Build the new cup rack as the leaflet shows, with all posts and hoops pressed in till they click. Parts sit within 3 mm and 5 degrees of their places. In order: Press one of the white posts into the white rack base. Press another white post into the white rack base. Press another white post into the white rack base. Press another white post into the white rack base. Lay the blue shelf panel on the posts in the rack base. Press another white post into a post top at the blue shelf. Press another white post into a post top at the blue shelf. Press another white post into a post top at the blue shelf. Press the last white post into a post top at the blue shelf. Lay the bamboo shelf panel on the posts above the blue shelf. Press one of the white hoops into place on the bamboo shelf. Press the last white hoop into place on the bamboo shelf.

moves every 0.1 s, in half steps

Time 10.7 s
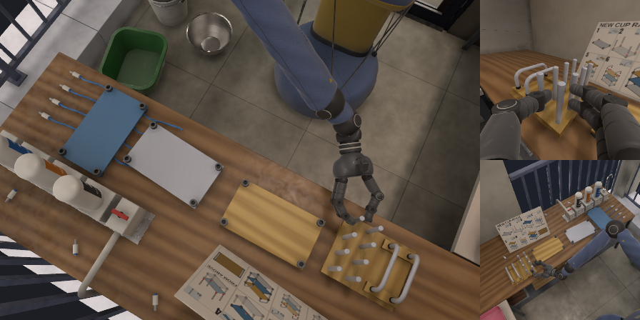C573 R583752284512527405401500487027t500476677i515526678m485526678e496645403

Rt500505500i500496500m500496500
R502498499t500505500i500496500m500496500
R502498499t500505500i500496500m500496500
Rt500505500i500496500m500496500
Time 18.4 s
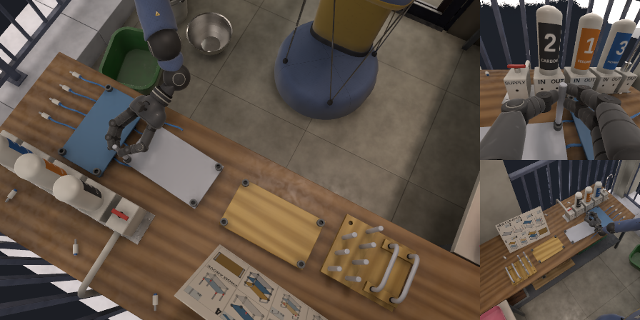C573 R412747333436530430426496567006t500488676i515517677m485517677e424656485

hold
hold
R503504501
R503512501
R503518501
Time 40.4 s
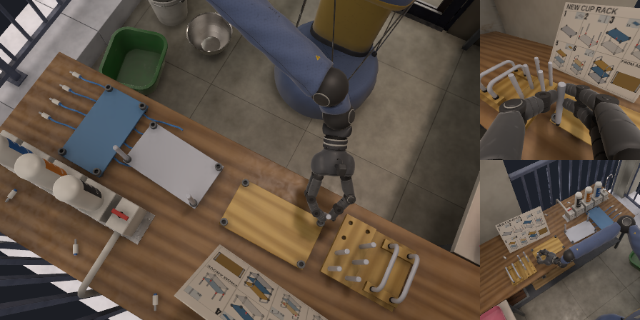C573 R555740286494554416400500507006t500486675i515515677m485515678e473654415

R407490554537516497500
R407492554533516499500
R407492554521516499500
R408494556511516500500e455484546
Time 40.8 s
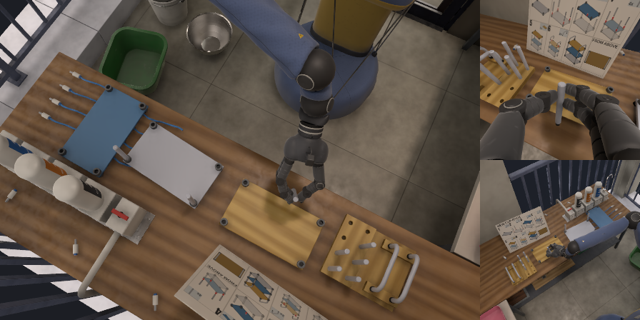C573 R535739299487568428402501518006t500486675i515515677m485515678e464648424

R406496557504516501500e450486552
R408496558503516501500
R409496556503514501500
R409496556503514501500
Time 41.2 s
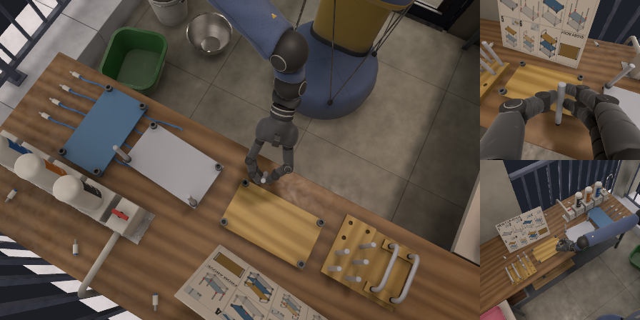C573 R514739311479569431404500529006t500486675i515515677m485515678e453646436

R409496556500516500500
R409494556500516500500e454500561
R409494556501514502500e455496565
R409494556501514502500e456500567
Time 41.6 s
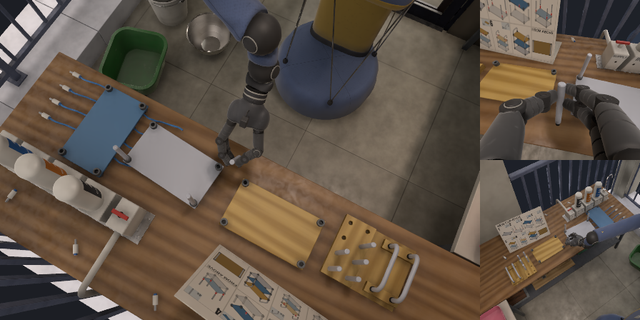C573 R493738324472569433408500539006t500486675i515515677m485515678e443645450

R409496556502516499500e458506566
R411496555502516499500t500528485e460506567
R409494556501514502500e462504571
R409492556497514503500
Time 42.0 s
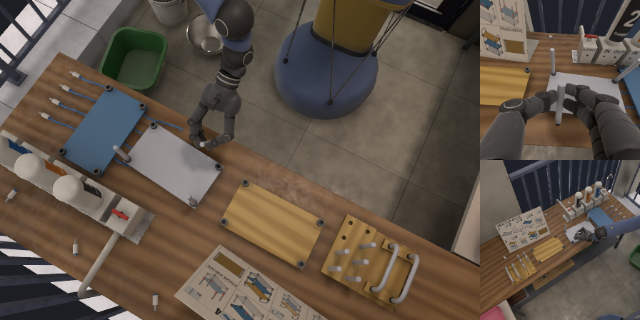C573 R473737336465569437413500549006t500486675i515515677m485515678e434645466

R408494556489516506500
R408498558483516510500
R410500558476514517500e461532588
R411500555473514520500
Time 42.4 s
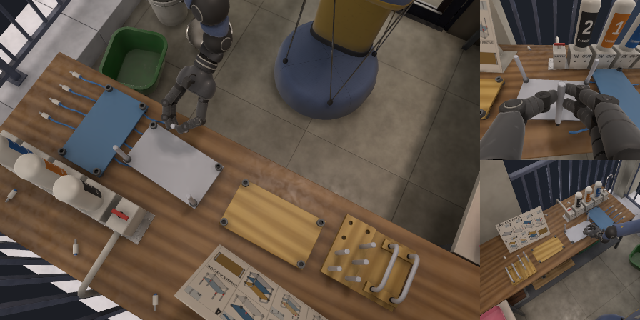C573 R453737349452556432418500558006t500486675i515515677m485515678e426650484

R412502557471514521500
R425506550475512520500
R443510537480510516500
R459508527485508512500e486544567
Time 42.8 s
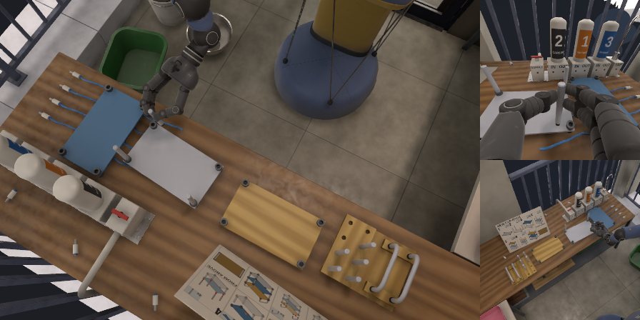C573 R437739358440538429424500565006t500486675i515515677m485515678e420660502

R466508523487506511500e487536560
R471514521487504511500i500475488m500474487
R480522516488504508500
R490518508491502505500
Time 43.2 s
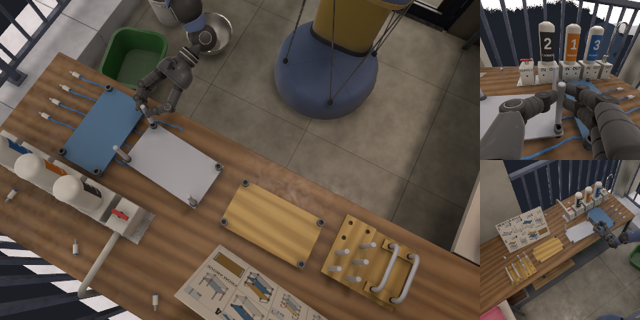C573 R430743363435529430427500568006t500486675i515514677m485515678e418663510

R498504501497500503500
hold
hold
hold
hold
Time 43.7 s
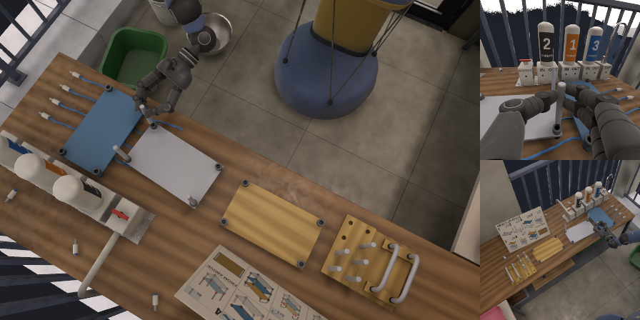C573 R430744363435528429426500568006t500486675i515514677m485515678e419661509

hold
R504494501
hold
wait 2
R504498499
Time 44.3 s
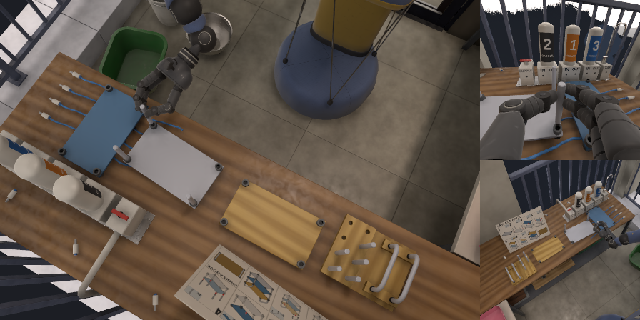C573 R430743363435528429426500568006t500486675i515514677m485515678e419661509

R503500497503500501500
R503502497504500501500
R502502499504500499500t500527486
R503502501
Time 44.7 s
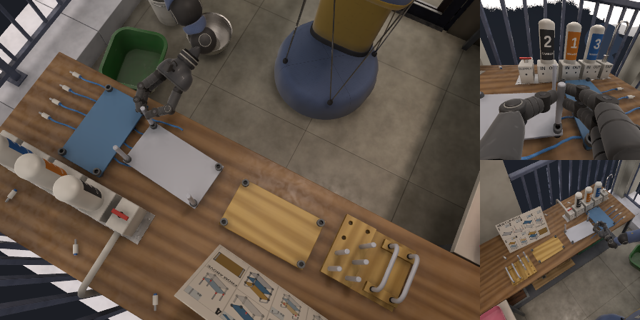C573 R430745362435530430426499568006t500486675i515514677m485515678e418663509

R504504501
R504504501
R502504499
R502506499
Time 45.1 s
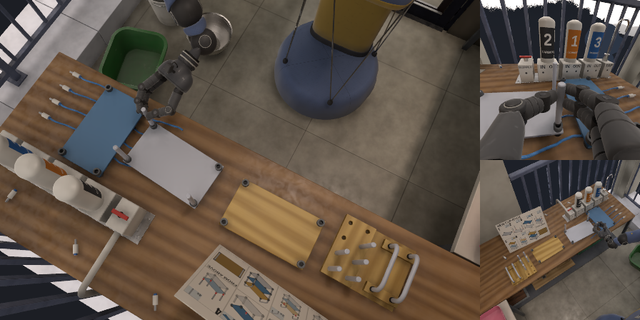C573 R431746362435530430426499568006t500486675i515514677m485515678e419663508

R503506501
R503502501
hold
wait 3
R501496502
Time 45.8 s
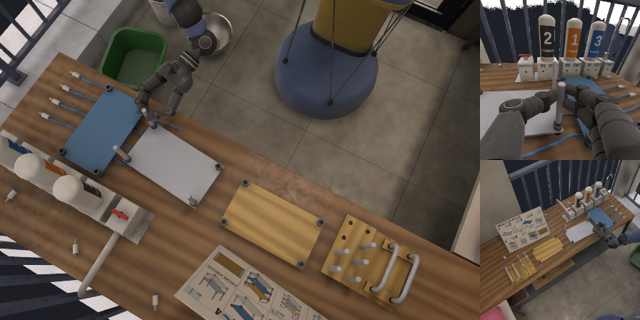C573 R431747362435530430426499568006t500486675i515514677m485515678e419663507

hold
hold
hold
R503504501
R503512501
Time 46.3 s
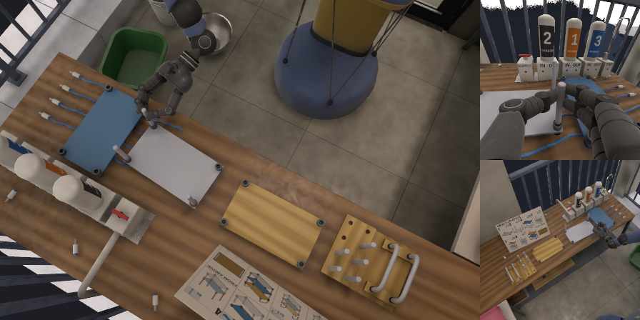C573 R430748362435530430426499568006t500486675i515514677m485515678e419663507

R502518499
R504520499
R503524501
R501528502t500529484i500476489m500476489
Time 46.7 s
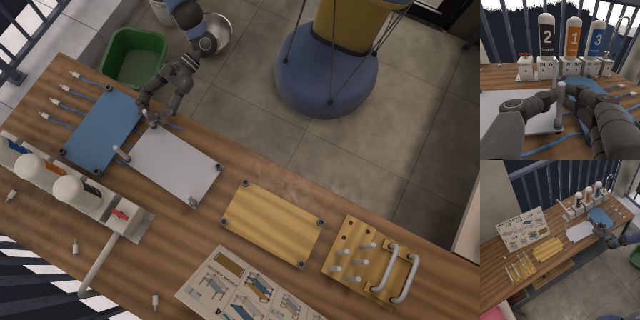C573 R430749362435529430427499568006t500486675i515514677m485515677e419662504

hold
hold
R501510502504500499500t500522489i500482492m500481492
R501496502t500508497i500493498m500493498
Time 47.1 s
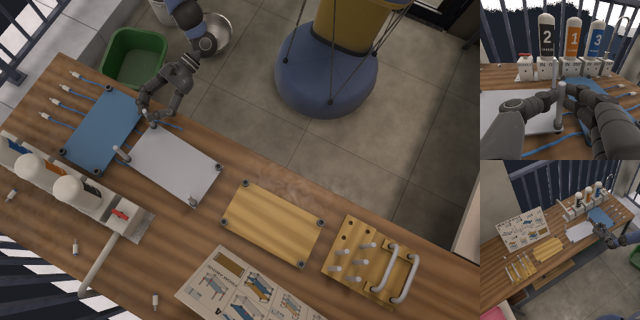C573 R430749362435529430427499568006t500486675i515515677m485515677e419662505

R503494501t500499500i500501500m500501500
Rt500498500i500502500m500502500
Rt500497500i500503500m500503500
R505494502t500496500i500503500m500504500
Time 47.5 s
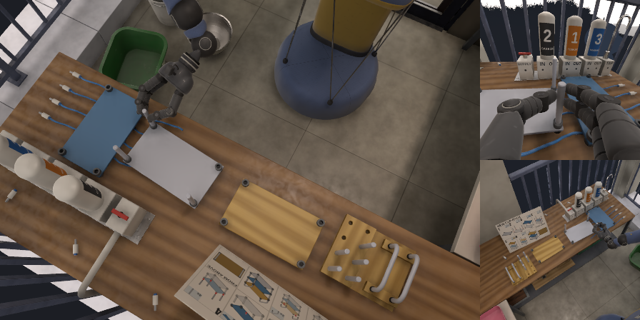C573 R431749362435530430426498568012t500483675i515517678m485518678e419664506

R514492514t500487501i500512500m500512500
R525490523t500485501i500514500m500513500
R540492522503498497500
R548492515508496493500m500505500
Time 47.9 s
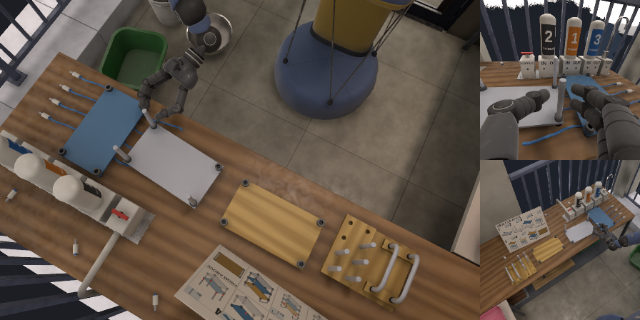C573 R435748366436531430426499567039t500469676i515530678m485530678e418665509

R548494504512494492500t500498500
R542494493512494492500t500499500
R541494485512496492500
R543494485512496492500e508500446
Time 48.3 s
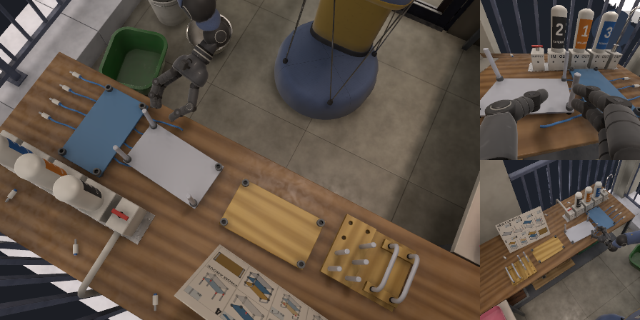C573 R445748365441541430423498564043t500467676i515532678m485532678e418674506

R550494480513494489500e512476438
R569494467520492484500e523464415
R584494455526490482500e526464395
R592494448529490481500e534462392
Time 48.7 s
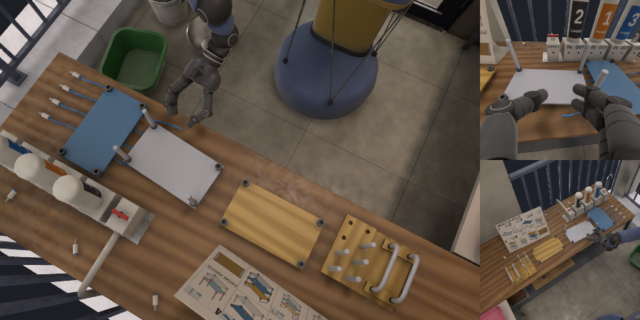C573 R459748358451555432419499558043t500466676i515532678m485532678e422668488

R593496446528488484500e536466400
R592496444521488488500e536478411
R592496444512486492500e535486420
R593498446505486496500e535496426
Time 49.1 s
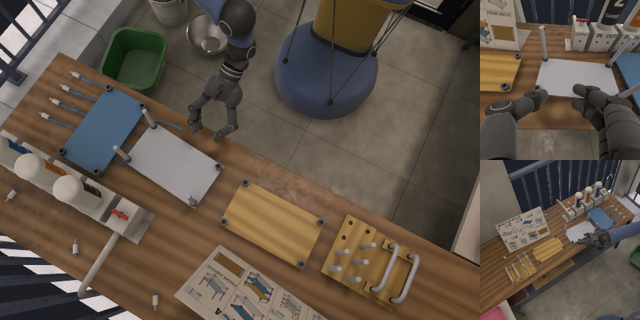C573 R478748345463569438414499550043t500466676i515532678m485532678e430662468

R591498446502486499500
R593498446500486500500
R593500446500486500500
R593500446499486498500
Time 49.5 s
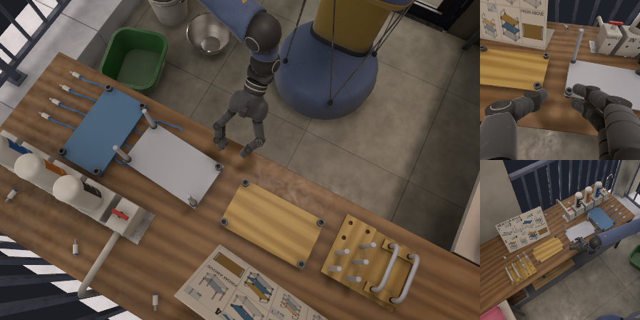C573 R497748333470570435409499541043t500466676i515532678m485532678e439662451

R593500446499486498500
R591498446498486501500e542506440
R594498447498486501500e546504439
R591498446500486500500
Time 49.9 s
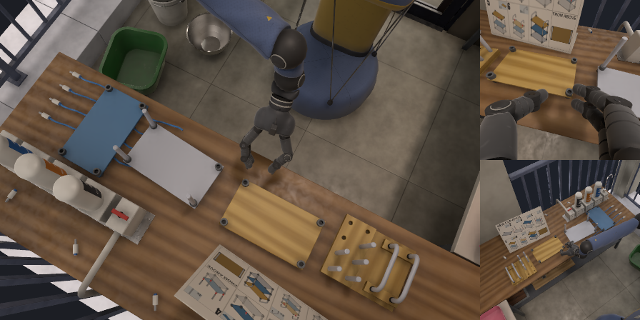C573 R517749321476570433405499532043t500466676i515532678m485532678e449662437

R589500447499486498500
R593500446499486498500
R592500448498486501500
R592498448498486501500
